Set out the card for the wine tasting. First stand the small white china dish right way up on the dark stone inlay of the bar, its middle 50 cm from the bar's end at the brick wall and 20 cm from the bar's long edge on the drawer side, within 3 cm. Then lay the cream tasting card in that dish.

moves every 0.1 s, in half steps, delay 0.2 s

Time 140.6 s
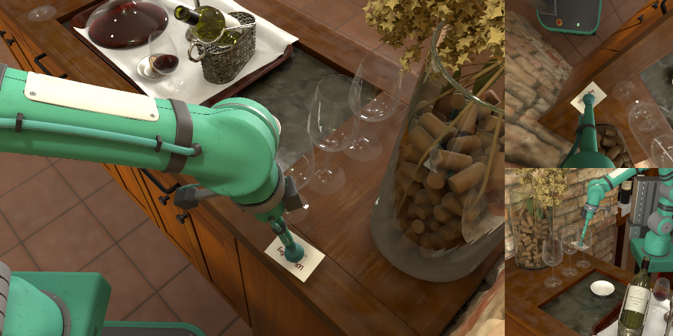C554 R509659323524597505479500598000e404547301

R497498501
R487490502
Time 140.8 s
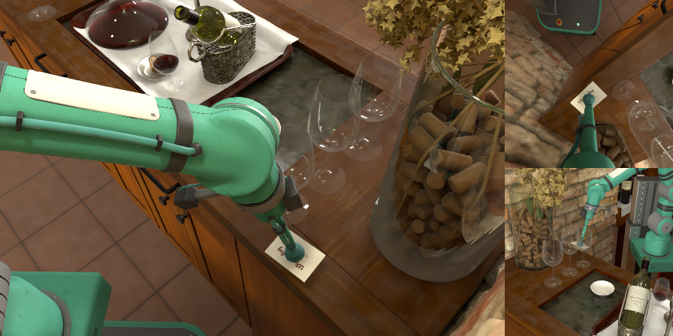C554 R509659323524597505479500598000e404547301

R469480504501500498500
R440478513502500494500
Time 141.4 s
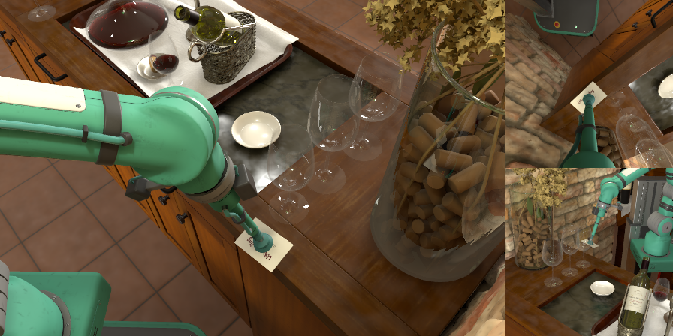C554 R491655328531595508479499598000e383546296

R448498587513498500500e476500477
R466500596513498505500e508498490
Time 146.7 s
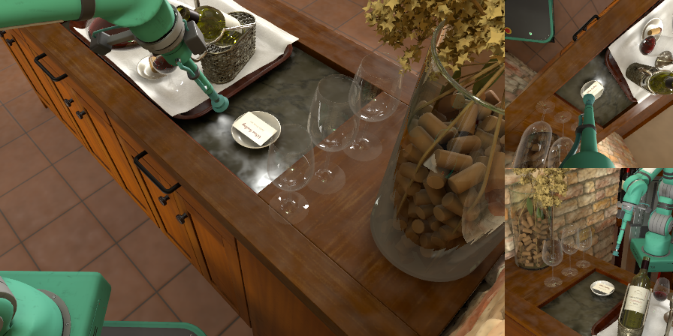C554 R478638388526593527476479595040e392545301

done
